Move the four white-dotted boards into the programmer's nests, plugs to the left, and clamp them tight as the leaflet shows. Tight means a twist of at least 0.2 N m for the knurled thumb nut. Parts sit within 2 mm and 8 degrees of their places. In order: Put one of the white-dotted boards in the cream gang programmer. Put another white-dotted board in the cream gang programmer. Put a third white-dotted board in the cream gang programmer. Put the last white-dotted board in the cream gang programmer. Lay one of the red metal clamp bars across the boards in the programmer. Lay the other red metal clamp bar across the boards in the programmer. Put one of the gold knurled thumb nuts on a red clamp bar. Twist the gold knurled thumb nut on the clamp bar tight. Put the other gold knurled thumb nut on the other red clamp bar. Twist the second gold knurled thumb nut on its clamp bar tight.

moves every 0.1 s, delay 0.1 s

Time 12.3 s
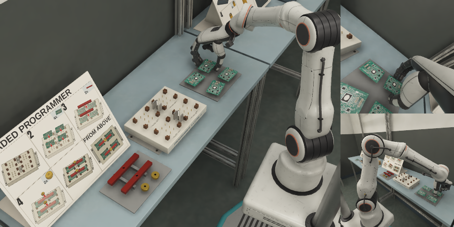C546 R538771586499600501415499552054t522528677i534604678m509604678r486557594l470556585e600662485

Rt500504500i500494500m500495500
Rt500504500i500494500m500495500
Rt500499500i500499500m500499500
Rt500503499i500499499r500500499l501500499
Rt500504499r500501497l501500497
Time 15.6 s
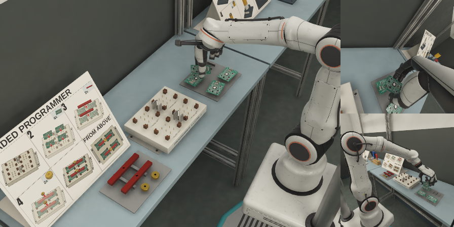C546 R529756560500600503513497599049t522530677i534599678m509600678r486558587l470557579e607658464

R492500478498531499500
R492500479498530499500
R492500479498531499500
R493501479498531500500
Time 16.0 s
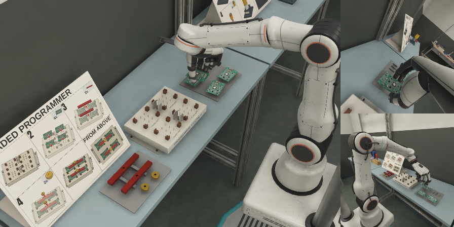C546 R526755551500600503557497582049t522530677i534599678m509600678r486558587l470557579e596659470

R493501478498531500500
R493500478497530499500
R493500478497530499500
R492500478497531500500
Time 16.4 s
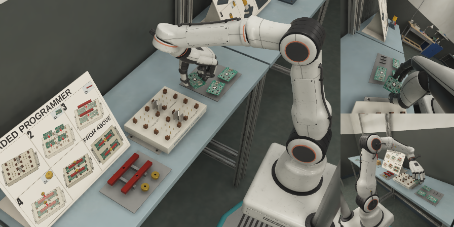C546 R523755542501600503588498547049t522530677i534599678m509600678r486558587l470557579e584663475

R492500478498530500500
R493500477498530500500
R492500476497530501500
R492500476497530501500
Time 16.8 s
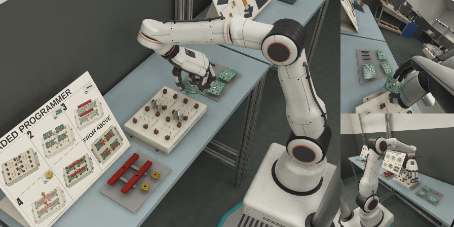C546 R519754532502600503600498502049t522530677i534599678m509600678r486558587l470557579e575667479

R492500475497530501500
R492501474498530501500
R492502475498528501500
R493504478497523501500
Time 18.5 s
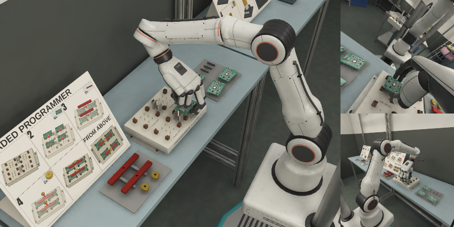C546 R514762516501600499583499444049t522530677i534599678m509600678r486558587l470557579e571669483

R501506499
R501503499
R500501499
R500500499
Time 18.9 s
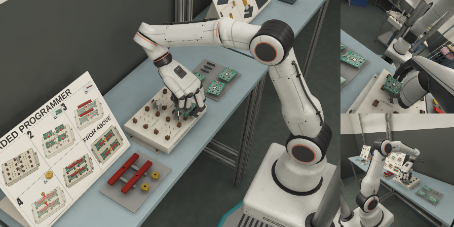C546 R514764516501600499583499444049t522529677i534599678m509600678r486558587l470557579e570670484

R500500499
R501500499
hold
hold
hold
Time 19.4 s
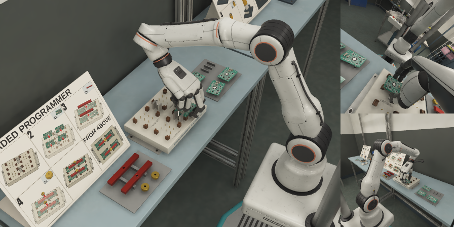C546 R514764516501600499583499444049t522529677i534599678m509600678r486558587l470557579e570670483

R501500500t500502500i500499500m500499500
Rt499500500i500499500m500499500
Rt500499500i500501500m500501500
Rt500498500i500502500m500502500
Rt500497500i500503500m500503500
Rt500496500i500503500m500503500
Rt500495500i500505500m500505500r500500502l500499502
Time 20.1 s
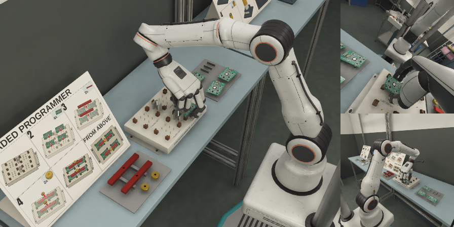C546 R514764516501600499583499444053t522528677i534602678m509603678r486558587l470557579e570670483

Rt499495500r500500503l500500502
Ri500503500m500503500r500499504l501499503
Rr500500503l501500502
Rr500500503l500500502
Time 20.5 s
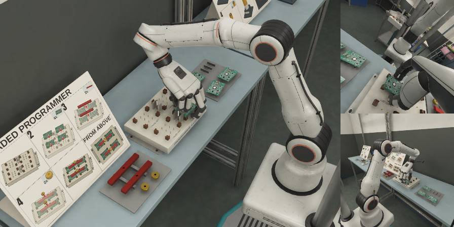C546 R514764516501600499583499444062t522523677i534607678m509607678r486557591l470556582e570670483

Rl500500502
Rr500500502
Rt499500500
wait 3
Rt500501500
hold
hold
R502497500t500500499i499501500m500501500
R502492500
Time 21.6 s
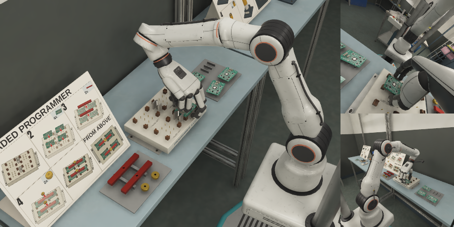C546 R514764516501600499583499444062t521524677i534607678m509607678r486557594l469556584e570670483

R502485500t500501500
R502481501i500501500
R505475505
R509472511
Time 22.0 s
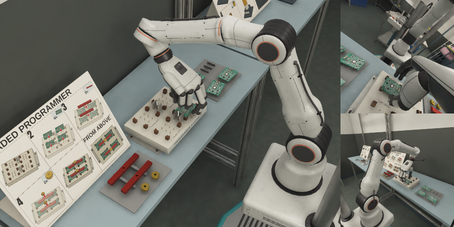C546 R515757516501600499583499444062t521525676i533608678m509608678r486557594l469556584e572668483

R519476523
R528485536500501499500
R535497545
R539507549501501499500
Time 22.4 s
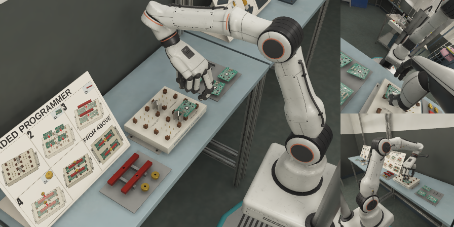C546 R523748528500600498582499443062t521525676i533609678m509608678r486557594l469556584e577667486

R540513551501501499500
R540513550501501499500
R539512550501501499500
R539512550
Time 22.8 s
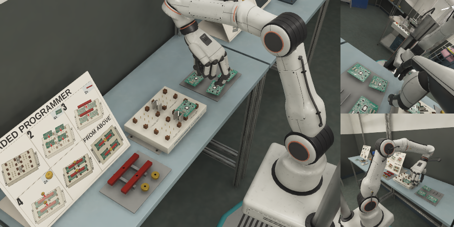C546 R540753550500600498581499442062t521525676i533609678m509608678r486557594l469556584e580669494

R537513546
R533513541502501499500
R524512530
R517512520
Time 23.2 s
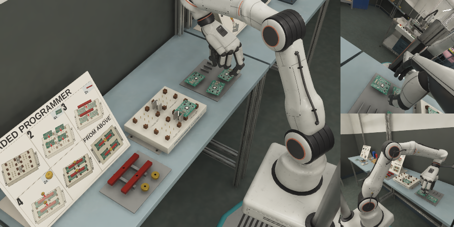C546 R555759569501600498581498441062t521525676i533609678m509608678r486557594l469556584e581673503

R509510510
R503506503
R501503500
hold
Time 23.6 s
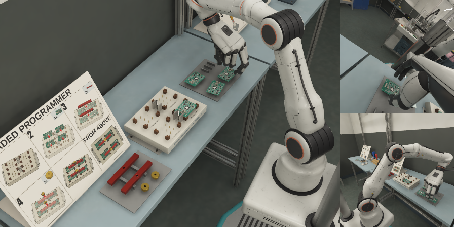C546 R558763573501600499581498441062t521525676i533609678m509608678r486557594l469556584e581674505

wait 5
R500499499
hold
hold
hold
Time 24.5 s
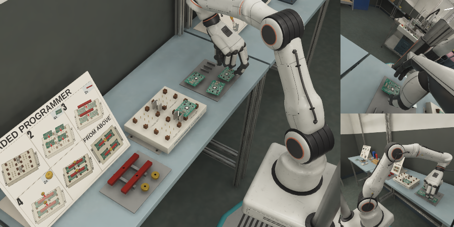C546 R558763573501600499581498441062t521525676i533609678m509608678r486557594l469556584e581674505

R501504497
R500509495500499500500
R500511496
R500511498500499501500
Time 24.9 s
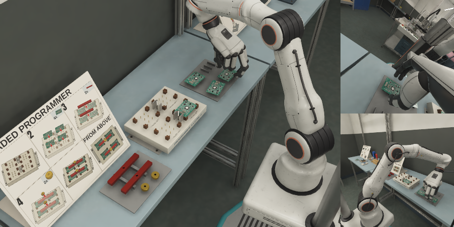C546 R558767572502600499581498442062t521525676i533609678m509608678r486557594l469556584e581674505

R501511499
R501509499
R501505499500500500500
R501503499
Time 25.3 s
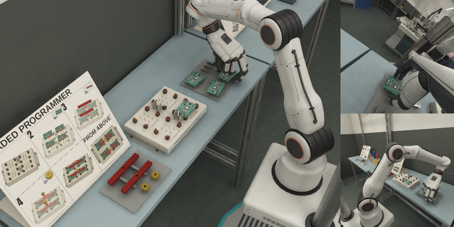C546 R558771572501600499582499442062t521525676i533609678m509608678r486557594l469556584e580674505

hold
hold
hold
Rt500505500i500495500m500495500
hold
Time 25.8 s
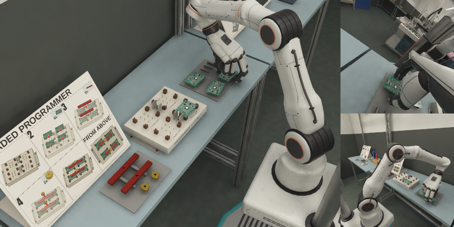C546 R558771572501600499581499442062t521525676i533608678m509608678r486557594l469556584e580674505

Ri500495500m500495500
Rt500504500i500495500m500495500
Ri500495500m500495500
Rt500504500i500495500m500495500
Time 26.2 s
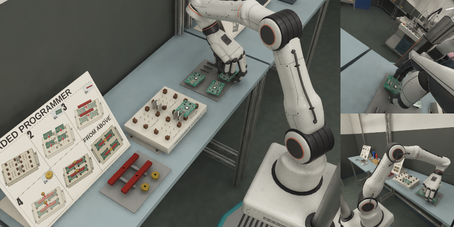C546 R558771572501600499582499442050t522530677i533602678m509601678r486557594l469556584e580674505

Rt500502500i500499500m500499500r500500499
Rr500500497l501500498
Rt500503499r500500496l501500496
Rt500505499i500498499m500498499r500500496
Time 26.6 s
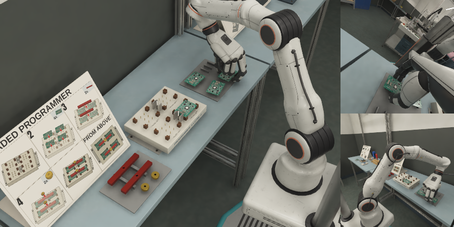C546 R558771572501600499582499442050t521530677i534601678m509601678r486557591l470556582e580674505

Rr500501497l500501497
hold
hold
R501496499
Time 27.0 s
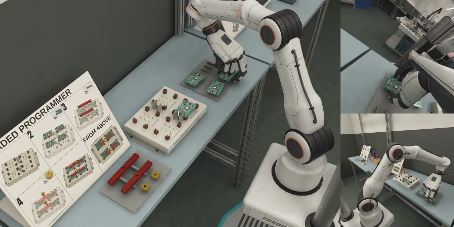C546 R558771572501600499582499442049t521530677i534600678m509600678r486558588l469557580e580674505

R500491499
R498486498500498500500
R496483496500495500500
R491482493500489500500
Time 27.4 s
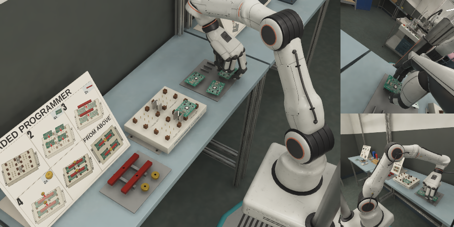C546 R557766571501600499584499445049t521530677i534600678m509600678r486558588l469557579e581673503

R485483489500482500500
R480487485500476500500
R478491484500473499500
R478493485501471499500
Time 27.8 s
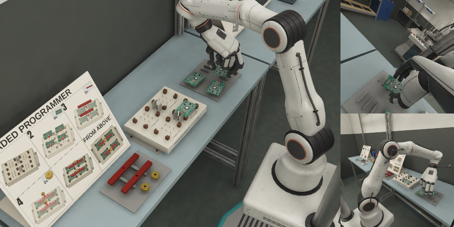C546 R549761566501600499597498477049t521530677i534600678m509600678r486558588l469557579e580669494

R479495485501471500500
R481496485500470501500
R481497486500470501500
R482497487500471500500
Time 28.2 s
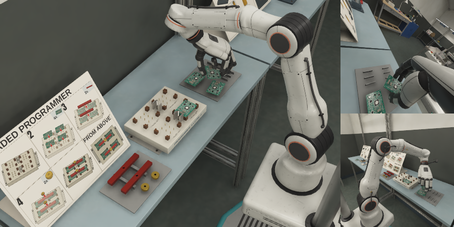C546 R539759560501600500597499523049t521530677i534600678m509600678r486558588l469557579e583665484

R482497487501471500500
R482497488501471501500
R483497488500471501500
R483497488500470501500
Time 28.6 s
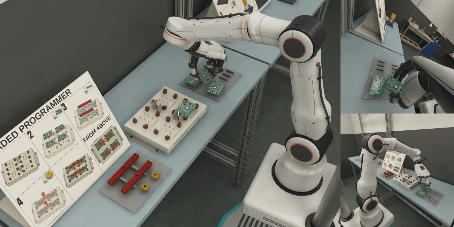C546 R531758554502600501577498564049t521530677i534600678m509600678r486558588l469557579e589661475

R483497488500471501500
R483497487500471501500
R483497488500471501500
R483497488500470502500
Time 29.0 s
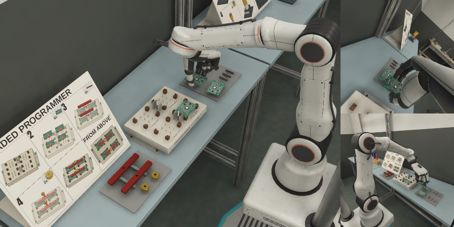C546 R523758549502600501541498591049t521530677i534600678m509600678r486558588l469557579e598659468

R483497488500470502500
R483496488500471502500
R482496488500471502500t501504499i500498500r500500499
R482497488500471501500
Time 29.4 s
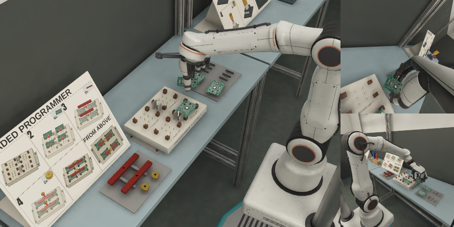C546 R514757543501600501496499600049t521530676i534600678m509600678r486558588l469557579e606658463

R482497488500471501500
R481497488500471502500
R481497488499471502500
R482497488499474502500
